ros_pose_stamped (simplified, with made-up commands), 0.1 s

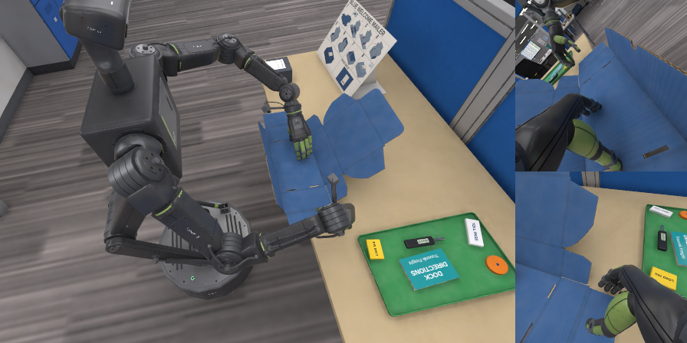R 526 -248 836, -25 52 -82, 95 -3 -31, 60, tips 15 9 125, 21 84 125, 4 84 125, -12 85 122, -27 83 111. L 503 70 795, 7 -1 -100, -5 100 -2, 95, tips 17 7 125, 21 -102 125, 6 -103 125, -13 -104 122, -28 -101 104. Base. Camera 271 -638 1664, 5 58 -81, 98 -19 -7
right_pose: {position: {x: 0.5264, y: -0.2479, z: 0.8355}, orientation: {x: -0.713, y: -0.632, z: -0.086, w: 0.291}}
right_gripper: {position: 0.0596}
right_thumb: {thumb_x: 0.0152, thumb_y: 0.0095, thumb_z: 0.1246}
right_index: {index_x: 0.0210, index_y: 0.0842, index_z: 0.1253}
right_middle: {middle_x: 0.0036, middle_y: 0.0840, middle_z: 0.1254}
right_ring: {ring_x: -0.0124, ring_y: 0.0850, ring_z: 0.1217}
right_little: {little_x: -0.0268, little_y: 0.0832, little_z: 0.1108}
left_pose: {position: {x: 0.5033, y: 0.0699, z: 0.7951}, orientation: {x: -0.026, y: 0.999, z: -0.008, w: 0.033}}
left_gripper: {position: 0.0952}
left_thumb: {thumb_x: 0.0175, thumb_y: 0.0075, thumb_z: 0.1246}
left_index: {index_x: 0.0214, index_y: -0.1020, index_z: 0.1255}
left_middle: {middle_x: 0.0061, middle_y: -0.1035, middle_z: 0.1246}
left_ring: {ring_x: -0.0126, ring_y: -0.1041, ring_z: 0.1220}
left_little: {little_x: -0.0277, little_y: -0.1013, little_z: 0.1040}
base: {forward: 0.0000, left: 0.0000, turn_left: 0.000}

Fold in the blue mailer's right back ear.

right_pose: {position: {x: 0.5309, y: -0.2501, z: 0.8433}, orientation: {x: -0.696, y: -0.611, z: -0.121, w: 0.358}}
right_gripper: {position: 0.0600}
right_thumb: {thumb_x: 0.0149, thumb_y: 0.0098, thumb_z: 0.1246}
right_index: {index_x: 0.0211, index_y: 0.0844, index_z: 0.1253}
right_middle: {middle_x: 0.0037, middle_y: 0.0837, middle_z: 0.1255}
right_ring: {ring_x: -0.0125, ring_y: 0.0845, ring_z: 0.1218}
right_little: {little_x: -0.0271, little_y: 0.0869, little_z: 0.1097}
left_pose: {position: {x: 0.5036, y: 0.0751, z: 0.7814}, orientation: {x: -0.027, y: 0.999, z: -0.003, w: 0.031}}
left_gripper: {position: 0.0956}
left_thumb: {thumb_x: 0.0147, thumb_y: 0.0079, thumb_z: 0.1244}
left_index: {index_x: 0.0206, index_y: -0.1020, index_z: 0.1259}
left_middle: {middle_x: 0.0035, middle_y: -0.1018, middle_z: 0.1256}
left_ring: {ring_x: -0.0126, ring_y: -0.1043, ring_z: 0.1219}
left_little: {little_x: -0.0278, little_y: -0.1029, little_z: 0.1037}
base: {forward: 0.0002, left: 0.0000, turn_left: 0.000}
